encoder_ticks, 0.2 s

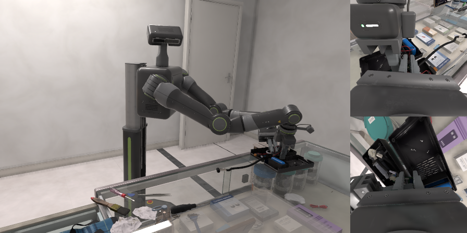R joints 63 16 45 32 -107 -1, 702 -208 38, -1 27 -96, 16 -95 -27, 24. L joints 62 -16 38 52 -63 -72, 668 -214 52, 14 -87 -48, -99 -10 -11, 7. Torso joints 695. Camera 490 -1335 478, -24 93 -26, 96 26 4
2768,2227,2561,2413,833,2041,24,2751,1871,2486,2645,1326,1224,7,695

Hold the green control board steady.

2766,2226,2566,2411,832,2042,0,2751,1870,2492,2642,1324,1228,0,695
